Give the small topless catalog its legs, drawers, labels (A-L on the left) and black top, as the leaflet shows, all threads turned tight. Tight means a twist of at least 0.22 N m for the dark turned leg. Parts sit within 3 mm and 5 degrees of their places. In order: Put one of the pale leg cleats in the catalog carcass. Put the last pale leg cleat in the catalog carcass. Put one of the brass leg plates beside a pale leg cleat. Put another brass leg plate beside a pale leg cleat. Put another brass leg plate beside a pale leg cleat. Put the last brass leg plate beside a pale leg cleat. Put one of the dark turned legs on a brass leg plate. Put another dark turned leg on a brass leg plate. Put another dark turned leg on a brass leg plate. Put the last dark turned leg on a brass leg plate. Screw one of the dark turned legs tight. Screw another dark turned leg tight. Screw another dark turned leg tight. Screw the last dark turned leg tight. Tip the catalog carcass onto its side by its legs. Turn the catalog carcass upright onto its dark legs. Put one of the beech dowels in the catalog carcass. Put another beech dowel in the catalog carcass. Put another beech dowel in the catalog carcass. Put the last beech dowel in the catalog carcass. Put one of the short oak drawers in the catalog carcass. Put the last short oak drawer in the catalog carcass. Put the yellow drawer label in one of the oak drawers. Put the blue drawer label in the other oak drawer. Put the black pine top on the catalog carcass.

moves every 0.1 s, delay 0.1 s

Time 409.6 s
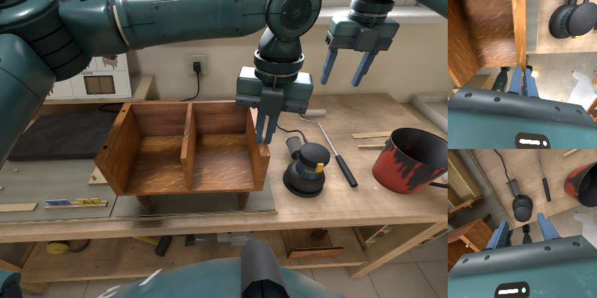C546 R572559367499600502599501487060e595522297 L524569326500600498598499479007e449520319 E508545

hold
hold
hold
hold
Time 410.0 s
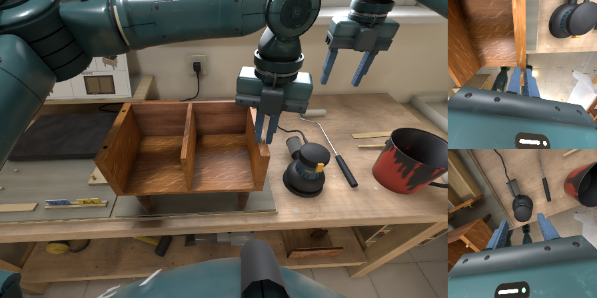C546 R572559367499600502599501487060e595522297 L524569326500600497598499479014e449520319 E508545

hold
L500495500
L499487500
L494481501
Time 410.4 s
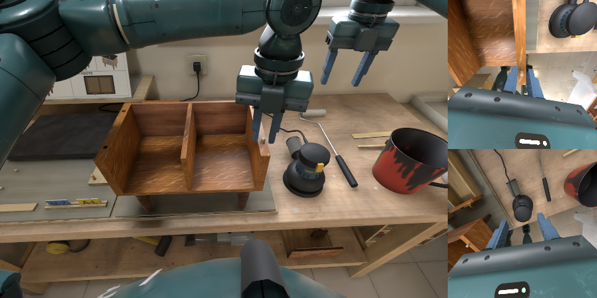C546 R572559367499600501599501487060e595522297 L524567326500600497598499479020e450520319 E508545

L486479502501500500503
L473483504
L460492507e463497496
L451499509e454501494
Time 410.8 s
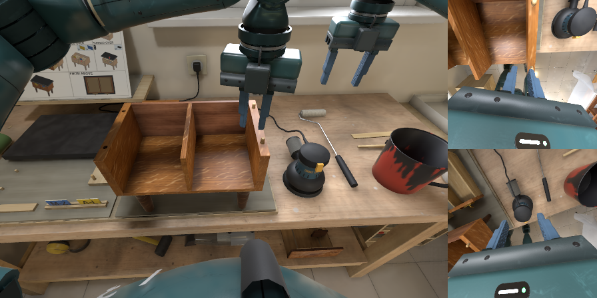C546 R572559367499600502599501487060e595522297 L516560327500600498598499478023e444516318 E508545

L448502509e451506492
L447503509e452507489
L447504509500500500500
L446503509
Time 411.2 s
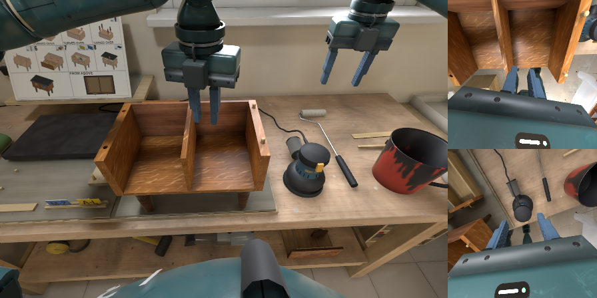C546 R572559367499600502599501487060e595522297 L494560331501600499598499479023e424518314 E508545

L446503508
L447502508
L447503509
L447503509e465507474
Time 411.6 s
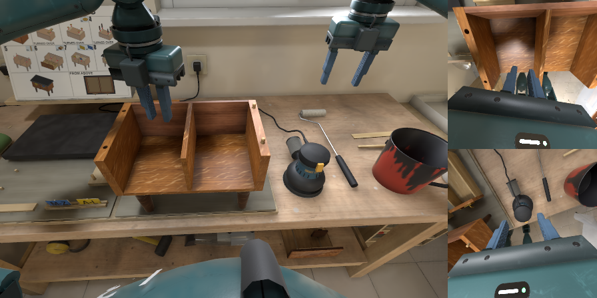C546 R572559367499600502599501487060e595522297 L471561335501600499598499479023e405523306 E508545

L447503509501500500500e468506473
L447502509
L446503509
L447504509
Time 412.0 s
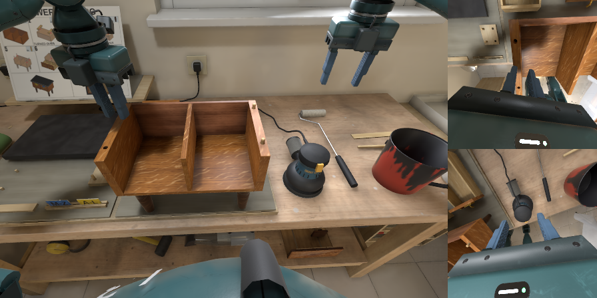C546 R572559367499600502599501487060e595522297 L451563338501600500598499479023e392526295 E508545

L448504509
L449506509
L451511508
L456518507
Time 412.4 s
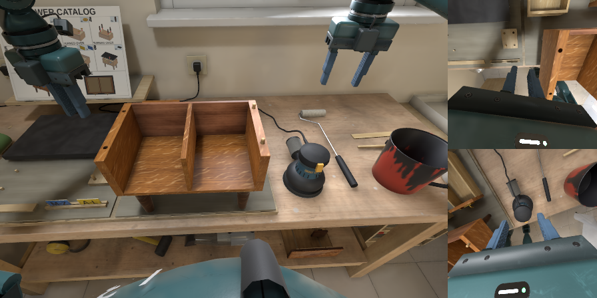C546 R572559367499600502599501487060e595522297 L425565342501600500598499479023e383530284 E508545

L463525506
L472532505
L481538504
L490545502
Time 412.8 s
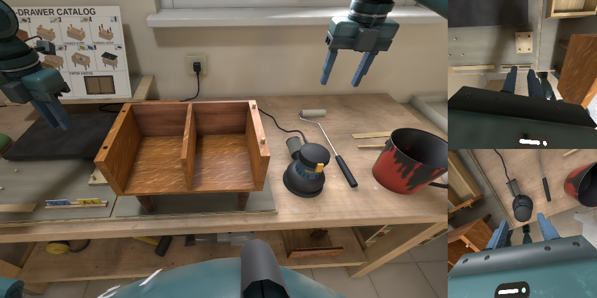C546 R572559367499600502599501487060e596522297 L411577345500600500598500479023e379534278 E508545

Re500500499 L496551501501500500500e497506495
L500553500
L500553500
L501550499
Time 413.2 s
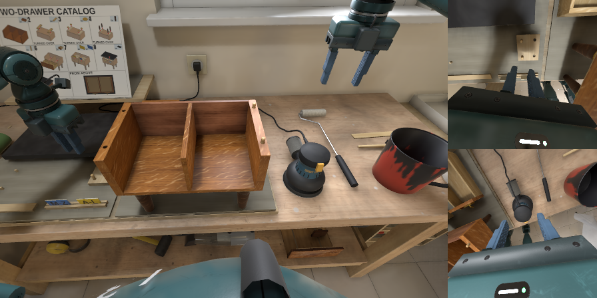C546 R572558367499600502599501487060e595521297 L409598345500600501598500478023e378537276 E508545

L500543500
L500531500
L500517500
L500507500
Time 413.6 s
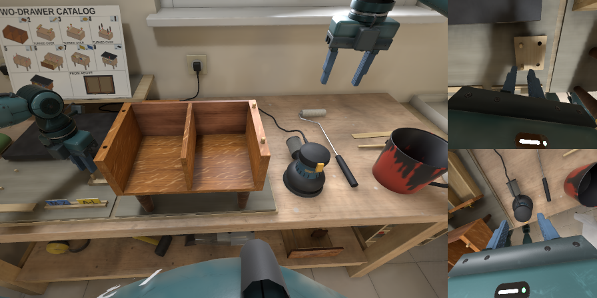C546 R572558367499600502599501487060e595521297 L409614345501600501598500478023e379541278 E508545

hold
L500501500
hold
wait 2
L501507500
